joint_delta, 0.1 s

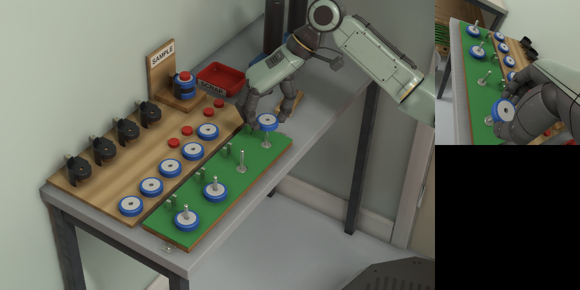R joints 18 -8 126 27 -92 -43, 460 -11 93, 0 0 -100, 85 53 0, 41, tips 20 27 148, 31 88 150, 8 87 150, -13 51 67. Torso joints 632. Base. Camera 195 1219 1071, 23 -73 -64, -96 -29 0

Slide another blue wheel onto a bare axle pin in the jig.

R502495490501512490485t501519495i499490498m500490497r500500500 B500500500
